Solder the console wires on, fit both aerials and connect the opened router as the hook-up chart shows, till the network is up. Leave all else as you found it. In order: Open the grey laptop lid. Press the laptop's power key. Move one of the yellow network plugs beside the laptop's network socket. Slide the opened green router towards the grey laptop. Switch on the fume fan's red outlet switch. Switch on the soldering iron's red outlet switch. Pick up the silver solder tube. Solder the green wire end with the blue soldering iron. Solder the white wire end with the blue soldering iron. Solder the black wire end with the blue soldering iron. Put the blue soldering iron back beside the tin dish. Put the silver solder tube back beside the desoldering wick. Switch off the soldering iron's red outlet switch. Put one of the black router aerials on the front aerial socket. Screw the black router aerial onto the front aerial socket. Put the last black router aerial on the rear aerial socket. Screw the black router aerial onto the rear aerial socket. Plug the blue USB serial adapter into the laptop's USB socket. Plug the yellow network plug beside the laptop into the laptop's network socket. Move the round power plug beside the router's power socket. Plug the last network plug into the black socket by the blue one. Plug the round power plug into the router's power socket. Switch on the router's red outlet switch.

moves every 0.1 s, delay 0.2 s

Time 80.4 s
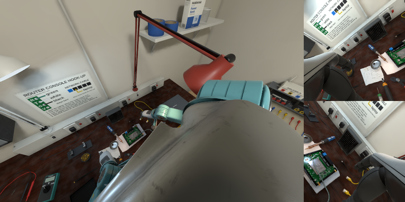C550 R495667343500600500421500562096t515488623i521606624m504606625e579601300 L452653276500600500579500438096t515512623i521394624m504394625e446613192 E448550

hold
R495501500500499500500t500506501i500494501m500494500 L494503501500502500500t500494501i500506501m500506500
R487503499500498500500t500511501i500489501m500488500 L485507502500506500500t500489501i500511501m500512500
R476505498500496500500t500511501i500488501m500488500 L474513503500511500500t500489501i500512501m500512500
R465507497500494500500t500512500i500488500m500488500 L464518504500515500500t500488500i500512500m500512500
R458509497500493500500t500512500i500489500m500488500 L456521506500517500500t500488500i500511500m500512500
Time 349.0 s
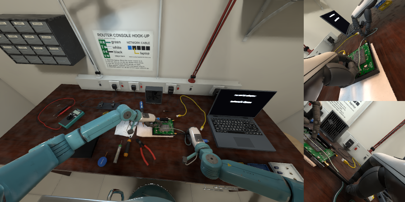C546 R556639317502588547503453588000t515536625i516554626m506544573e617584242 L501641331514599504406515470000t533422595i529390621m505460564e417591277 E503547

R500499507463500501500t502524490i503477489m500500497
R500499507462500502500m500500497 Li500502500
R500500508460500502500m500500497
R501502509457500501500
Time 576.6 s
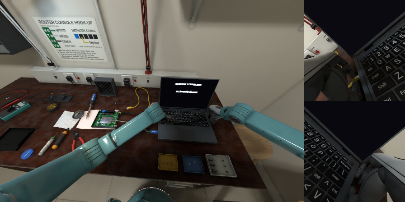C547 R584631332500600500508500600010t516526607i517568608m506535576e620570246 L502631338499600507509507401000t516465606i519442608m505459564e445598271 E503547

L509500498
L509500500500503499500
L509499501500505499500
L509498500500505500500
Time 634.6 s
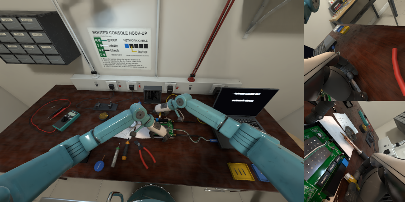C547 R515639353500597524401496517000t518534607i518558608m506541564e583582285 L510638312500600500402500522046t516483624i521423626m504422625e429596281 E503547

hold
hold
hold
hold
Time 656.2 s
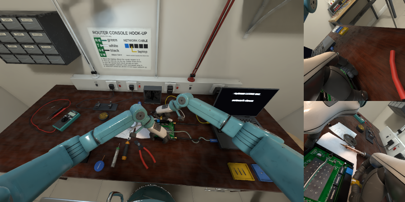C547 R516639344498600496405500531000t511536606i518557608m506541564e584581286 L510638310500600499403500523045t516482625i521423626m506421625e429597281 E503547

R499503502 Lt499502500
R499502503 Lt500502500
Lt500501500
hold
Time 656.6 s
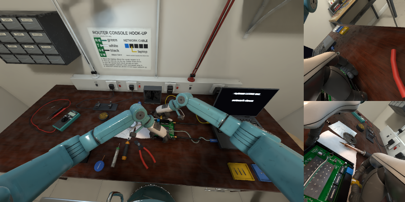C547 R516640345498600495405500530000t511536606i519557608m506541564e582580287 L510638311500600500403500523046t515483625i521423626m505422625e429596281 E503547

Lt501501500
hold
Lt500501500
Lt498501500
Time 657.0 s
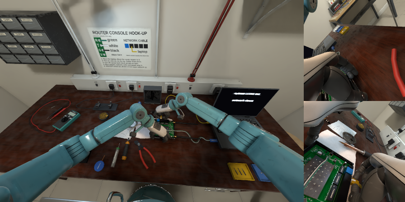C547 R516640345498600495405500530000t512535606i519557608m506541564e582580287 L510638311500600500403500523047t516484625i521423626m505422625e429596281 E503547

Rt507513494i503486491
Rt503505498i501494497
Rt500499500i500501500 Lt498500500
Rt500499500
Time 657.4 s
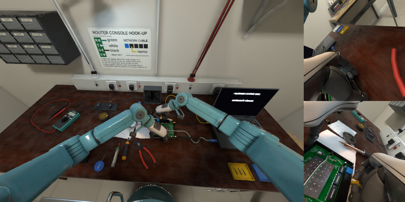C547 R516640345498600495405500530000t512535606i518557608m506541564e582580287 L510638311500600500403500523047t515485625i521423626m505422625e429596281 E503547

Rt500498500i500502500
Rt500497501i500502500
Rt500494501i499506499m500500501
Rt503494500m500501505
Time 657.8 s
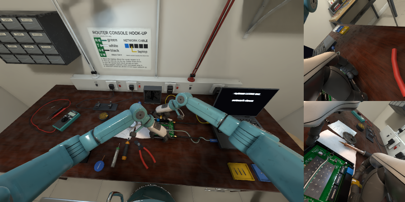C547 R516640345499600496405500530001t511533606i518559609m506541564e582580287 L510638312500600500403500522047t514485625i521423626m504422625e429596281 E503547

Rt505496500m501501506
Rt506498500m501501506
Rt506499500m500502505
Rt506499500m500502504
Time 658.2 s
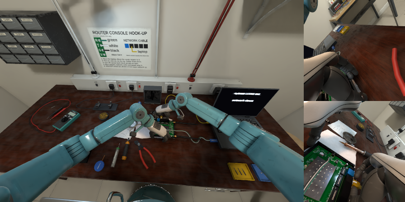C547 R516640345499600496405500530010t513528606i517565608m506541569e582580287 L510638312500600500403500522047t514485625i521423626m504422625e429596281 E503547

Rt506499499m500502503
hold
hold
Rt505500500
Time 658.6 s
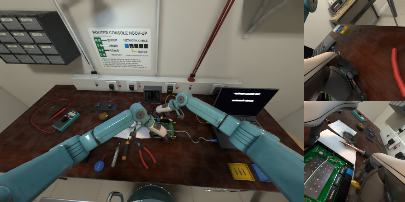C547 R516640346499600496405500530012t517527606i517565608m506543573e582580287 L510638312500600500403500523047t514485625i521423626m505422625e429596281 E503547

hold
Rt504500501
Rt504500501
hold
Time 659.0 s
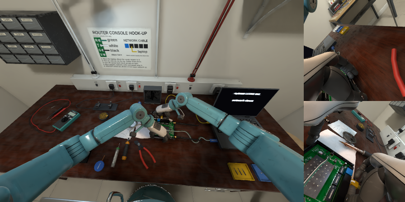C547 R516640346499600496405500530012t518527606i517565608m506544574e582580287 L510638311500600500403500523047t514485625i521423626m505422625e429596281 E503547

hold
hold
hold
hold
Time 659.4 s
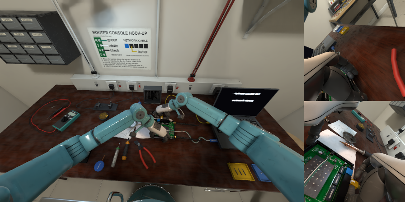C547 R516640346499600496405500530012t518527607i517565608m506544574e582580287 L510638311500600500403500523047t514485625i521423626m505422625e429596281 E503547

hold
hold
hold
hold
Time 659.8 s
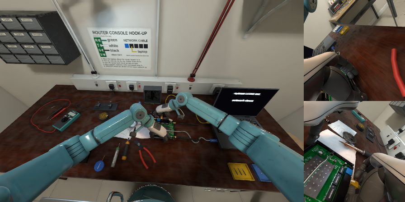C547 R516640346499600496405500530012t518527607i517565608m506544574e582580287 L510638311500600500403500523047t514485625i521423626m505422625e429596281 E503547

hold
R499501501500500500500t503499499
R500501504500499500500
R501501504502496500500
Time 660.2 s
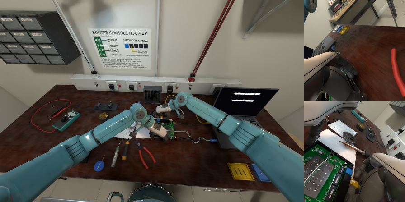C547 R516640346499600496404500530012t518527607i517565608m506544574e582580287 L510638311500600500403500523047t514485625i521423626m505422625e429596281 E503547

R501500503503494500500
R502500501503493500500
R502500501502493499500t499500501
R501501501501495499500t498501501
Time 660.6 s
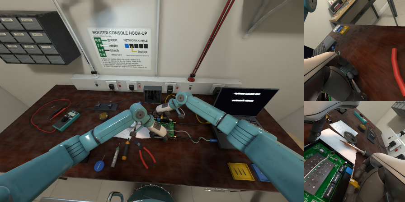C547 R516640347499600498403499523013t520527606i517565608m506544574e580580288 L510638312500600500403500522047t514485625i521423626m504422625e429596281 E503547

R500500501501498500500t497502501
Rt498502500
hold
hold
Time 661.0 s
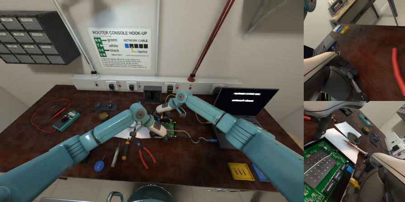C547 R517640347500600500401500517012t518528607i517565608m506544574e580579288 L510638312500600500402500522047t514485625i521423626m504422625e429596281 E503547

hold
hold
hold
hold
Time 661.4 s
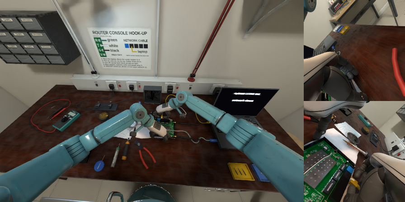C547 R517640347500600500402500517011t518528607i517565608m506544574e580580288 L510638312500600500402500522047t514485625i521423626m504422625e429596281 E503547

hold
hold
hold
hold
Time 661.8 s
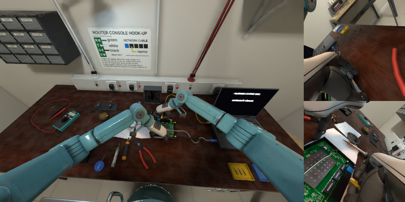C547 R517640347500600500402500517011t518528607i517565608m506544574e580580288 L510638312500600500402500522047t514485625i521423626m504422625e429596281 E503547

hold
hold
hold
hold
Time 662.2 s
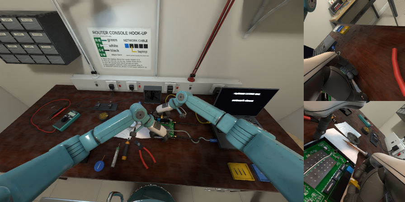C547 R517640347500600500402500517011t518528607i517565608m506544574e580580288 L510638312500600500402500522047t514485625i521423626m504422625e429596281 E503547

hold
hold
hold
hold
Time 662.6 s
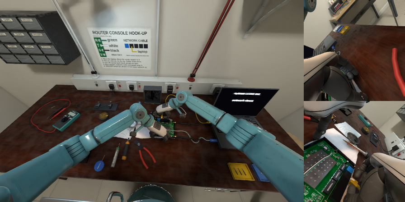C547 R517640347500600500402500517011t518528607i517565608m506544574e580580288 L510638312500600500402500522047t514485625i521423626m504422625e429596281 E503547

hold
hold
hold
hold
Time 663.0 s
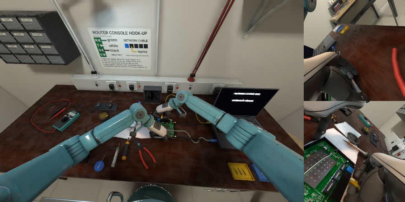C547 R517640347500600500402500517011t518528607i517565608m506544574e580580288 L510638312500600500402500522047t514485625i521423626m504422625e429596281 E503547

hold
hold
hold
R501501502 L500500502500502500500
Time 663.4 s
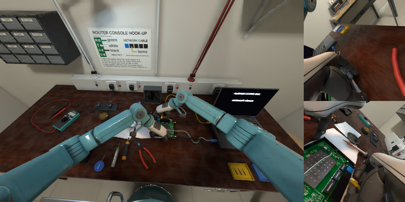C547 R517640347500600500402500517011t518528607i517565608m506544574e580580288 L510638312500600500402500522047t514485625i521423626m504422625e429596281 E503547

R502501504500499500500 L499500503500504500500
L499500504500504500500
L499500503500503500500
L499500502500502500500
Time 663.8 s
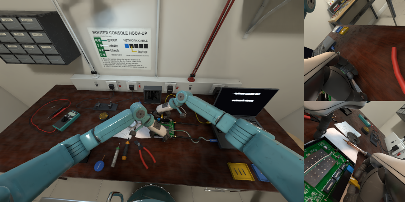C547 R517640349500600500401500517011t518528607i517565608m506544574e579579289 L510638313500600500403500526047t514485625i521423626m504422625e429596282 E503547

hold
hold
hold
hold
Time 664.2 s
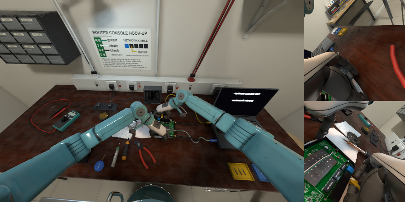C547 R517640348500600500401500516011t518528607i517565608m506544574e579579289 L510638313500600500404500528047t514485625i521423626m504422625e430595283 E503547

Rt500502500i500498500
Rt500504500i501495500
Rt500504500
Rt500504500i501495500
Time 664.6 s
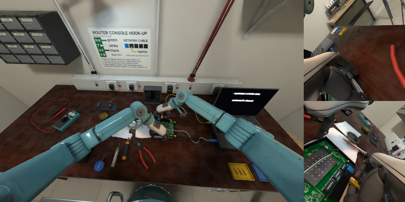C547 R517640348500600500401500516010t518529607i518565608m506544574e579579289 L510638313500600500404500528047t514485625i521423626m504422625e430595283 E503547

Ri500495500
Rt500497500i500495500
Ri500497500
Rt501504497i501495497m500500499
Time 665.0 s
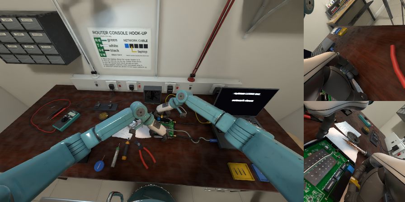C547 R517640348500600500401500517003t518533607i518559608m506544574e579579288 L510638313500600500404500528047t514485625i521423626m504422625e430595283 E503547

Rt501513494i502490493m500500497
Rt502518491i503486490
Rm500500497
Rt502517491i504484490m500500497
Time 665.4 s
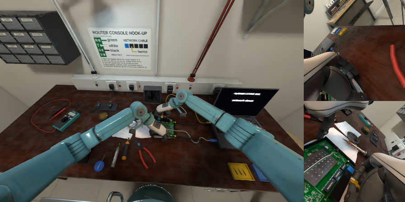C547 R517640348500600500401500516002t518533606i519556607m506544572e579579288 L510638313500600500404500528047t514485625i521423626m504422625e430595283 E503547

Ri503484490m500500497
Rm500500497
R500500500500500499500m500500497
hold
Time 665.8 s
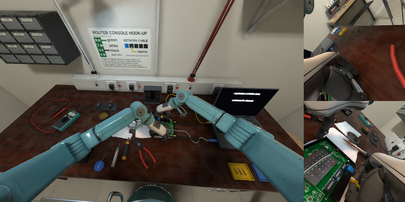C547 R517640348499600500401499516001t518534606i519557608m507544568e579579288 L510638313500600500404500528047t514485625i521423626m504422625e430595283 E503547

Rm500500497
Rm500498498
Rm499495501
Rm499496501
